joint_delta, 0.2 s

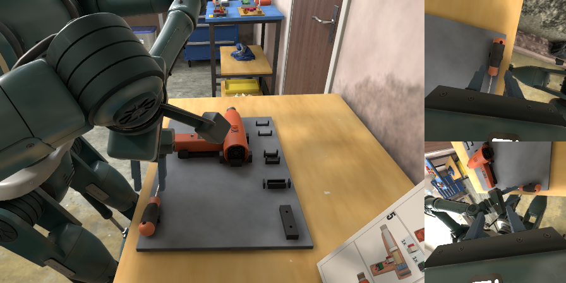R joints 37 82 -24 121 -47 80 -138, 328 -233 287, -8 74 -67, -12 -67 -73, 48. L joints 95 0 -115 112 -106 42 28, 271 -133 78, -2 -41 -91, -100 2 1, 42. Torso joints 401. Base. Camera 419 -579 497, -2 82 -57, 100 -1 -4

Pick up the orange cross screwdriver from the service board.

R466525512489527490369500 L493499494498482496506500 B500500500
